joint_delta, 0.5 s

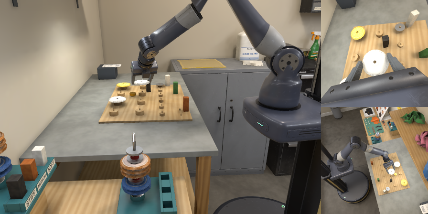R joints 19 49 76 -52 46 -84, 570 -309 993, 11 -64 -76, -99 -17 0, 73. Torso joints 566. Base. Camera 653 862 1302, -14 -92 -36, -99 15 -2

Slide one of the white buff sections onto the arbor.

R385416600480462487490 B500500500
